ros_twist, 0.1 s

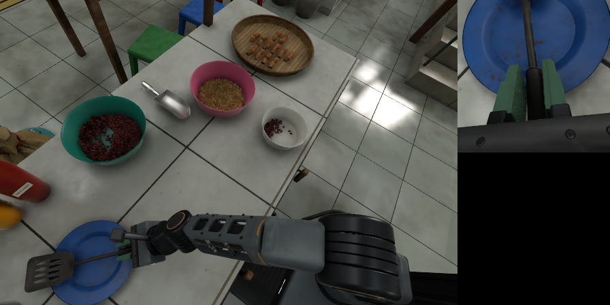R 597 293 49, 55 62 -57, 74 -67 -1, 20. Camera 436 210 696, 15 -43 -89, -82 -56 13

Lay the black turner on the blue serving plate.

twist: {linear: {x: 0.000, y: 0.003, z: -0.015}, angular: {x: 0.00, y: 0.00, z: 0.00}}
gripper: {position: 0.000}
